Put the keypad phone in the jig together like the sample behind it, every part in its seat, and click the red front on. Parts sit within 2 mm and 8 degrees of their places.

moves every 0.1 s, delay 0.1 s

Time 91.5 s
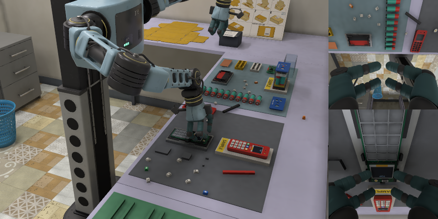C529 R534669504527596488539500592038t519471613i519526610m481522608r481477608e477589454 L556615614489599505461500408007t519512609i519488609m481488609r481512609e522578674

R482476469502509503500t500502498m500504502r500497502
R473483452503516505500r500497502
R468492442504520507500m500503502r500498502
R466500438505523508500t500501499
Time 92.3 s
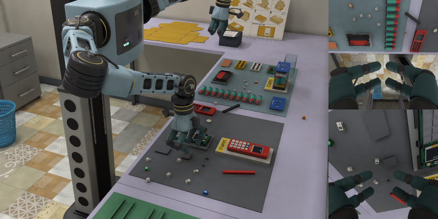C529 R518666475510599491571499570037t519474611i519526611m481526611r481474611e451586442 L556615614489599505461500408007t519512609i519488609m481488609r481512609e521578674

hold
R498502498
hold
hold
Rt500510498i500490498m500490498r500510498
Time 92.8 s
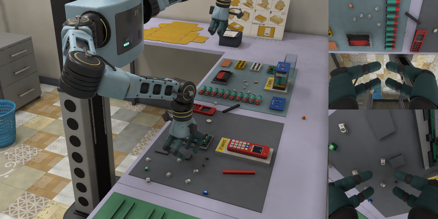C529 R517668473508599491575500566036t519474611i519526611m481526611r481474611e451586442 L556615614489599505461500408007t519512609i519488609m481488609r481512609e521578674

R498501501
R498502501t500509498
R498504502t500506499i500494499m500494499r500506499
R498505501t500505500i500495500m500495500r500505500
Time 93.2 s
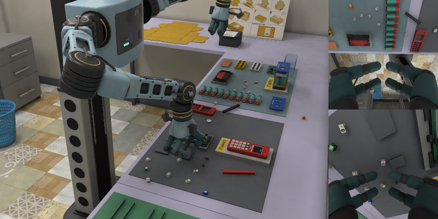C529 R517669473508599491575500566017t519484609i519517609m481517609r481483609e451586442 L556615614489599505461500408007t519512609i519488609m481488609r481512609e521578674

R498506501t500502500i500497500m500497500r500503500
R497508501t500501499i500497498m500497498r500503498
R497509502t500501500i500498500m500498500r500502500
R498511502500500500500t500502500i500497499m500498499r500502499
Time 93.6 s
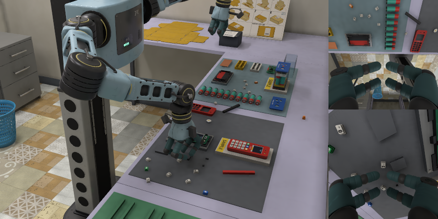C529 R516672474508599491575500566010t519487608i519513609m481513608r481487608e451587442 L556615614489599505461500408007t519512609i519488609m481488609r481512609e521578674

R498512502t500502499i500497498m500498499r500502499
R498513501t500500501i500500501m500501501r500500501
R498513500t500500501i500500501m500500501r500500501
R499509500
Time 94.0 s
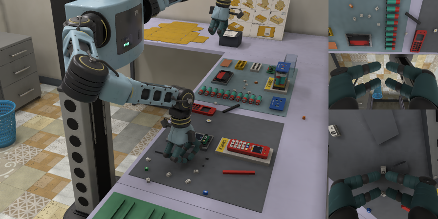C529 R516676474508599491575500566008t519488609i519512609m481512608r481488609e452589442 L556615614489599505461500408007t519512609i519488609m481488609r481512609e521578674

hold
hold
hold
Rt500505500i500495500m500495500r500505500
hold
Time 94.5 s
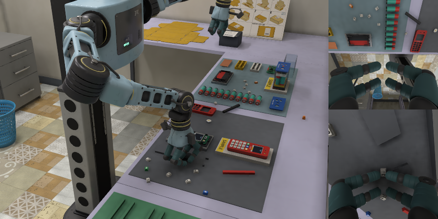C529 R516677474508599491575500566003t519490609i519510609m481511609r481490609e453590443 L556615614489599505461500408007t519512609i519488609m481488609r481512609e521578674

Rt500505500i500495500m500495500r500505500
Rt500505500m500495500r500505500
Rt500501499i500499499m500499499r500501499
Rt500501498i500497498m500499499r500501499
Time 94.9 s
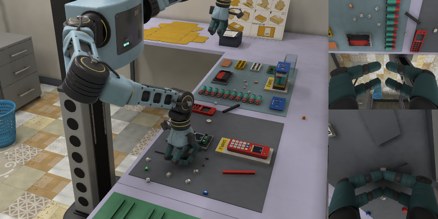C529 R516677474508599491575500566000t519493610i519508610m481507609r481493609e452589443 L556615614489599505461500408007t519512609i519488609m481488609r481512609e521578674

Rr500501498
hold
Ri500498498m500499499
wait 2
R499490500
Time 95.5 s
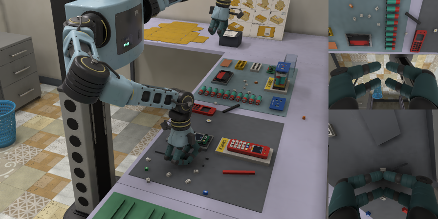C529 R516677474508599491575500566000t519492609i519508609m481507608r481493608e453590443 L556615614489599505461500408007t519512609i519488609m481488609r481512609e521578674

R500480501500498500500
R502472506500488500500
R504472514500475500500
R507476527500458500500e509487501
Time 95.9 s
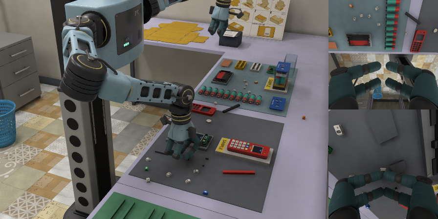C529 R517669476509599492567500574000t519492609i519508609m481507608r481493608e451587442 L556615614489599505461500408007t519512609i519488609m481488609r481512609e521578674

R509481537500445500500
R509488546500436500500
R508494550500433500500
R506498551500432500500e531497511
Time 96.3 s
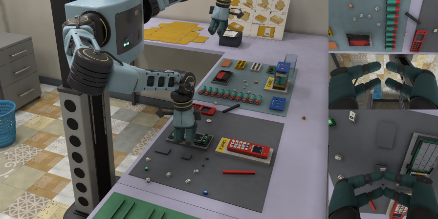C529 R520665490512599499505500600000t519492609i519508609m481507608r481493608e458584444 L556615614489599505461500408007t519512609i519488609m481488609r481512609e522578674

R504501551501433500500e532498513
R501504548501433500500e531499514
R499507543501434500500e529502515
R497511531501442499500e521505512
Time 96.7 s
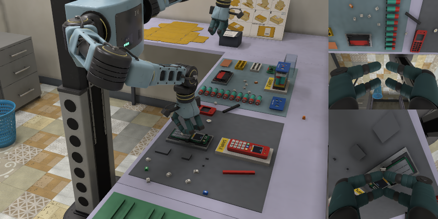C529 R521666507508599508433500574000t519492609i519508609m481507608r481493608e469584449 L556615614489599505461500408007t519512609i519488609m481488609r481512609e522578674

R496512518501454499500e514503508
R496509508501472499500e507503504 Le501499499
R497505502500486500500e503503502
Re500502500
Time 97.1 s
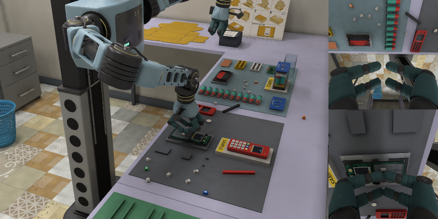C529 R520669512505599511408500540000t519492609i519508609m481507608r481493608e472585451 L556615614489599505461500408007t519512609i519488609m481488609r481512609e521578674

hold
hold
hold
R498503499
R498505499
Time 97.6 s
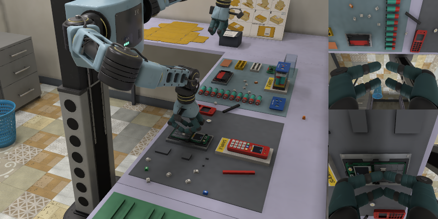C529 R520669511504599511408500539000t519492609i519508609m481507608r481493608e472586451 L556615614489599505461500408007t519512609i519488609m481488609r481512609e521577674

R498507499
R499506500
R499505500
R499504500
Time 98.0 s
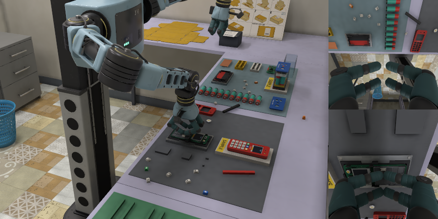C529 R520671511504599511408500539000t519492609i519508609m481507608r481493608e473587451 L556615614489599505461500408007t519512609i519488609m481488609r481512609e521577674

hold
hold
hold
Rt500501500i500498499
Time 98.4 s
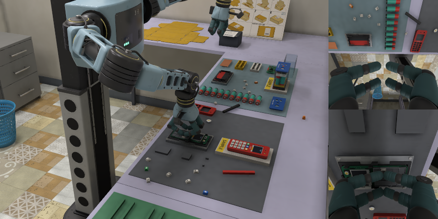C529 R520672511504599511408500539000t519492609i519508609m481507608r481493608e473587451 L556615614489599505461500408007t519512609i519488609m481488609r481512609e521577674

R499499500i500499500r500500499
R499498500t500499500i500501500m500501500r500499500
R499496499t500496500i500504500m500504500r500497500
R499488498r500496500
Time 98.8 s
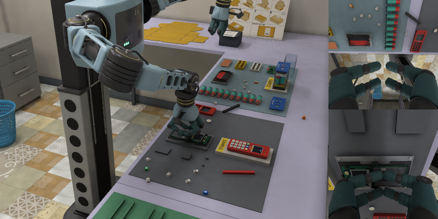C529 R520672511504599511408500539000t519492609i519508609m481507608r481492608e473587451 L556615614489599505461500408007t519512609i519488609m481488609r481512609e521577674

R500480495m500504500
R501477483500497499500r500497501
R503479468500493500500
R505486452500488500500m500501501
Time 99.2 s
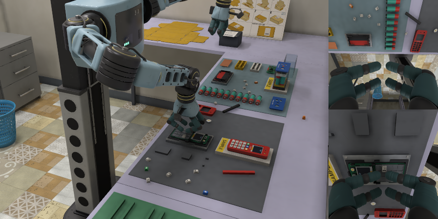C529 R520666508505599511407500538007t519488609i519512609m481511608r481489609e468584448 L556615614489599505461500408007t519512609i519488609m481488609r481512609e521577674

R507492442500485500500e473494487
R507497437500483500500e474497488
R508500436500482499500e478498491
R507502438500482499500e483501493
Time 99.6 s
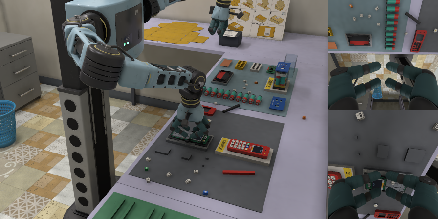C529 R523663489502599513402500521007t519488609i519512609m481512609r481488609e459582444 L556615614489599505461500408007t519512609i519488609m481488609r481512609e521577674

R506505444499482499500e489502496
R503510458499485500500
R501514474499488500500
R500513488499492500500
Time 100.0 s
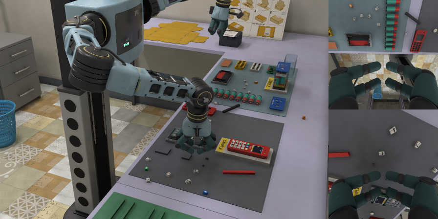C529 R525666471500599513400500501007t519488609i519512609m481512609r481488609e456584443 L556615614489599505461500408007t519512609i519488609m481488609r481512609e521578674

hold
hold
hold
hold
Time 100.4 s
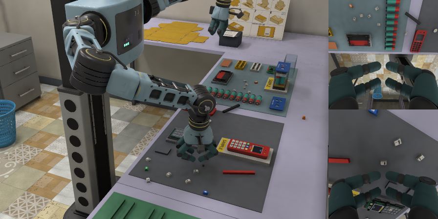C529 R525668470500599512400500497007t519488609i519512609m481512609r481488609e457584443 L556615614489599505461500408007t519512609i519488609m481488609r481512609e521578674

R498511498500501500500
R498522496
R498526496500501500500
R499521498
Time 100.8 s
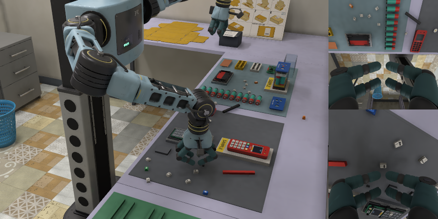C529 R525675469500599512400500498007t519488609i519512609m481512609r481488609e458587444 L556615614489599505461500408007t519512609i519488609m481488609r481512609e521578674

R499512500
R499505500
hold
hold
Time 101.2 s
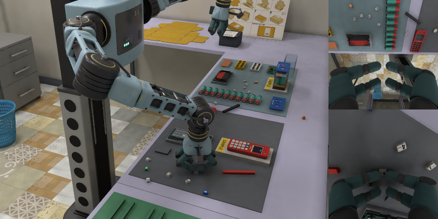C529 R525677469500599512400500498007t519488609i519512609m481512609r481488609e459588444 L556615614489599505461500408007t519512609i519488609m481488609r481512609e521578674

Rt500505500i500495500m500495500r500505500
hold
Rt500505500m500495500r500505500
Rt500500499i500501500m500495500r500505500
Rt500502497i500497497m500498498r500501498
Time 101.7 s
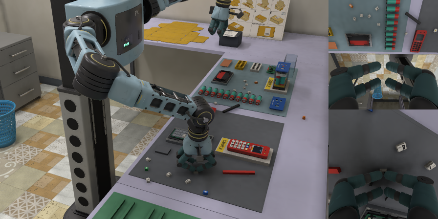C529 R525677469500599512400500498002t519491610i519510610m481508609r481493609e458588444 L556615614489599505461500408007t519512609i519488609m481488609r481512609e521578674

Rt500502498
Rt500503499i500496498m500499498r500501498
hold
hold
R499491500
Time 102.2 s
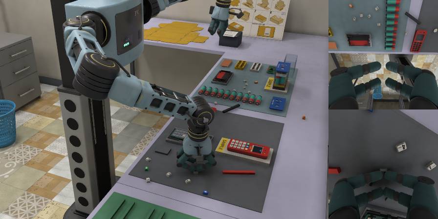C529 R525677469500599512400500498002t519492609i519510609m481507608r481493608e458588444 L556615614489599505461500408007t519512609i519488609m481488609r481512609e521578674

R499480502500502500500
R499467508500512500500e494485497
R499461518500525500500
R498467534500542500500
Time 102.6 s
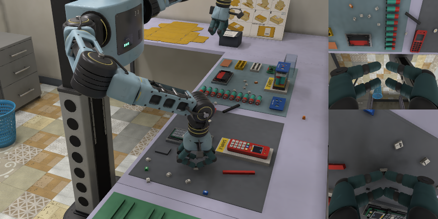C529 R525670470501599512400500505002t519492610i519510610m481507608r481493608e456584443 L556615614489599505461500408007t519512609i519488609m481488609r481512609e521578674

R496478549501555501500
R494490558501563501500e514495505
R492496561501566500500e522496508
R490499561501567500500
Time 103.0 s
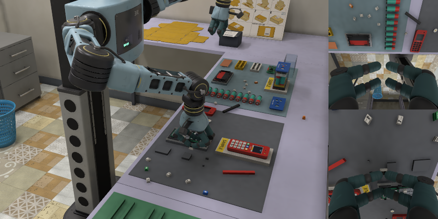C529 R524663486508599509422500562002t519492610i519510610m481507608r481493608e459582444 L556615614489599505461500408007t519512609i519488609m481488609r481512609e521578674

R488500559501567500500
R487504555501568500500
R487509547501566500500
R490515532501558499500e528515517
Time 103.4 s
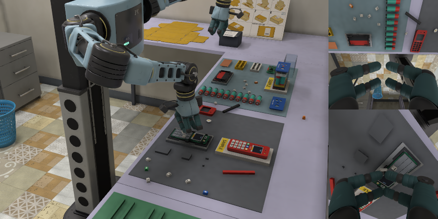C529 R521663505512599501488501599002t519492610i519510610m481507608r481493608e470584449 L556615614489599505461500408007t519512609i519488609m481488609r481512609e521577674

R493519517501546499500e518515512
R496516505501529500500e509509506
R497509500501515500500e503507503
Re500501500
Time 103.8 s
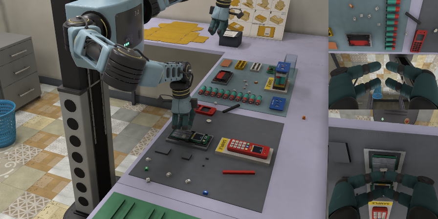C529 R519669511511599495537500593002t519492610i519510610m481507608r481493608e475588453 L556615614489599505461500408007t519512609i519488609m481488609r481512609e521578674

hold
R499499500
hold
R500501500
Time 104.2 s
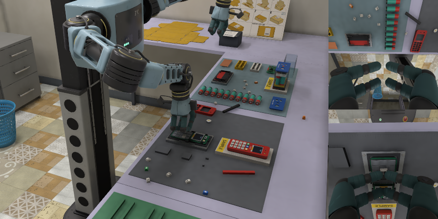C529 R518669511511599495540500592002t519492610i519510610m481507608r481493608e475588452 L556615614489599505461500408007t519512609i519488609m481488609r481512609e521578674

R499503499
R499506499
R499506499
R499506499
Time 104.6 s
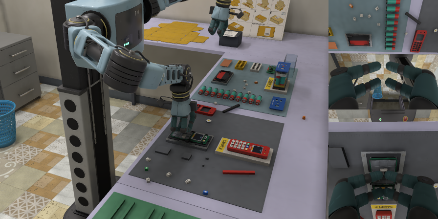C529 R519671511511599495539500592002t519492610i519510610m481507608r481493608e475588453 L556615614489599505461500408007t519512609i519488609m481488609r481512609e521578674

R499504499
R498503500
hold
hold
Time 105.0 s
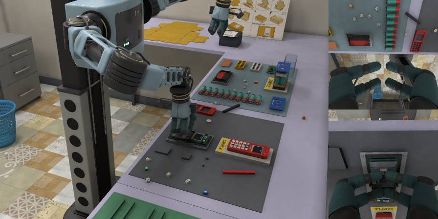C529 R518672511511599495539500592002t519492610i519510610m481507608r481493608e475589453 L556615614489599505461500408007t519512609i519488609m481488609r481512609e521578674

hold
Rt500502499i500496498
R499499499t500501500i500499499r500501500
R499498499t500499500i500501500m500501500r500499500
R499496499t500496500i500504500m500504500r500496500
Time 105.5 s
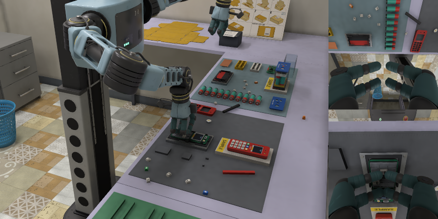C529 R518672511511599495539500592003t519492610i519510610m481507608r481493608e475589453 L556615614489599505461500408007t519512609i519488609m481488609r481512609e521578674

R498489499
R496481496500498499500i500501500m500504500r500496500
R489477488499488497500t500499499
R480478479499475495500
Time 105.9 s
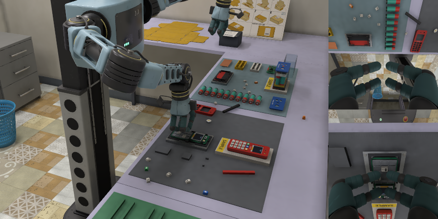C529 R517666509513599496533500594009t519488609i519513610m481511609r481489608e472586451 L556615614489599505461500408007t519512609i519488609m481488609r481512609e521578674

R470485471499459492500
R463491465500447489500r500500501
R458495463501439486500
R457497463503436486500
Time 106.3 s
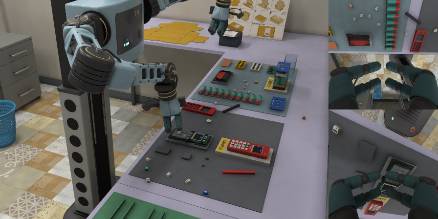C529 R505663497525596509473498596008t519488609i519512610m481512609r481488609e447583441 L556615614489599504461500408007t519512609i519488609m481488609r481512609e521578674

R458499465505436487500
R461502467507439488500
R469507474508446490500
R478511482508455492500
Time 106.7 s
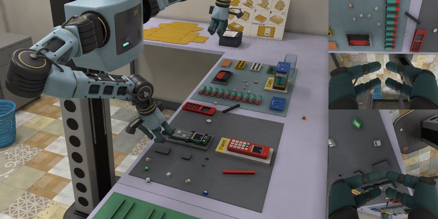C529 R492664488523591534418499557008t519488609i519512610m481512609r481488609e414586444 L556615614489599505461500408007t519512609i519488609m481488609r481512609e522578674

R488510491506469495500
hold
hold
hold
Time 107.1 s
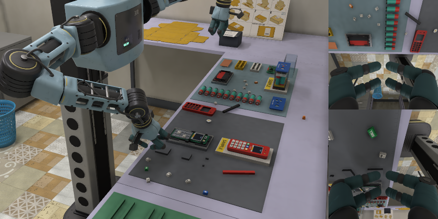C529 R491666486518589542408500540008t519488609i519512610m481512609r481488609e413586444 L556615614489599505461500408007t519512609i519488609m481488609r481512609e522578674

hold
hold
R500502498494505503500
R500505496488510506500
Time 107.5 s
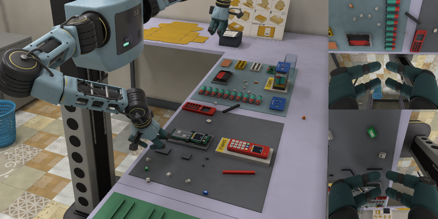C529 R490666486518590539409500542008t519488609i519512610m481512609r481488609e413586444 L556615614489599505461500408007t519512609i519488609m481488609r481512609e522578674

R500510495483514509500
R500513495482515510500
R500518495483515510500
R500520495484515510500
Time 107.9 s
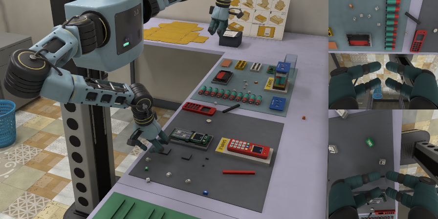C529 R490670484512597520417499555008t519488609i519512610m481512609r481488609e421586442 L556615614489599505461500408007t519512609i519488609m481488609r481512609e522578674

R500520496489511507500
R500517498
R499511499
hold
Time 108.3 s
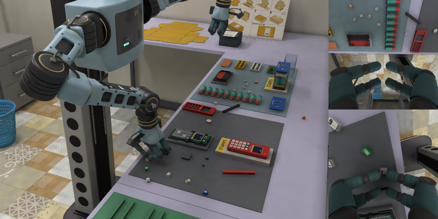C529 R491677483508599510422500563008t519488609i519512610m481512609r481488609e429587441 L556615614489599505461500408007t519512609i519488609m481488609r481512609e521578674

hold
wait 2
Rt500505500i500494499m500495500r500505499
hold
Rt500505500r500505500
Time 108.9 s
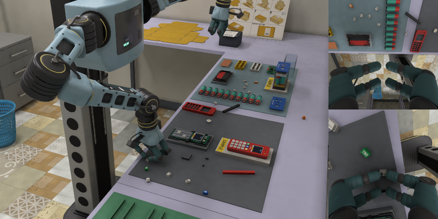C529 R491677482508599510422500563004t519490609i519510609m481510609r481490609e429587441 L556615614489599505461500408007t519512609i519488609m481488609r481512609e522578674

Rt500499500i500501500m500495500r500505500
Rt500501498i500497498m500499499r500501499
Rt500502498
Ri500496498m500499498r500501498
hold
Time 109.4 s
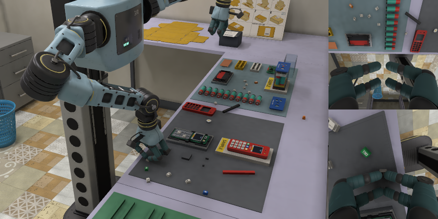C529 R491677483508599509422500563003t519490609i519509609m481507608r481493608e429587441 L556615614489599505461500408007t519512609i519488609m481488609r481512609e522578674

hold
R499490500
R500481500500502500500
R502475500500512500500
R504476501500526501500
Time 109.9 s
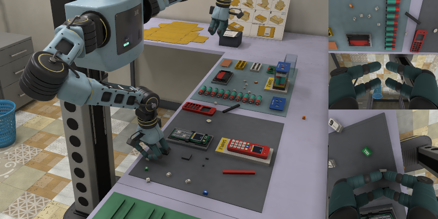C529 R491673482508599509423500564002t519491609i519509610m481507608r481493608e427586441 L556615614489599505461500408007t519512609i519488609m481488609r481512609e522578674

R508478502500543500500
R511481504500556500500
R513484507500564500500
R514488509500567500500
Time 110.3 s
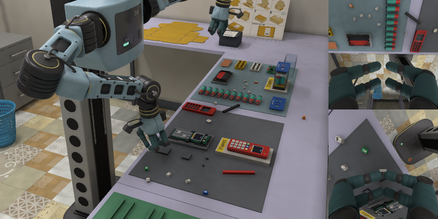C529 R494666483511599504463500593002t519491609i519509610m481507608r481493608e428585441 L556615614489599505461500408007t519512609i519488609m481488609r481512609e522578674

R513492511500568500500
R512496512500568500500
R510498513501569500500e536502501
R508499514501569499500e536502503
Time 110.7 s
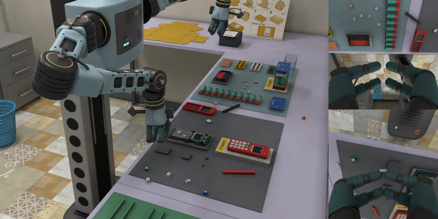C529 R499663487510599494549500587002t519491609i519509610m481507608r481493608e440586440 L556615614489599505461500408007t519512609i519488609m481488609r481512609e522578674

R506499515500569499500
R505500517500568500500
R504500519500568500500
R504500520500568500500
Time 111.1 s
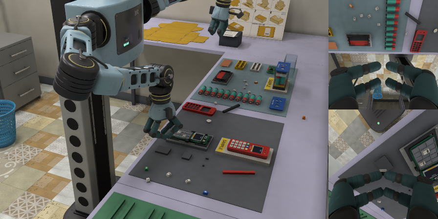C529 R501663491504599489594500535002t519491609i519509610m481507608r481493608e452588442 L556615614489599505461500408007t519512609i519488609m481488609r481512609e521578674

R503500523500568500500e531509510
R504500525500569499500e529509511
R504500527500569499500e527510512
R505500529500569499500e524512512
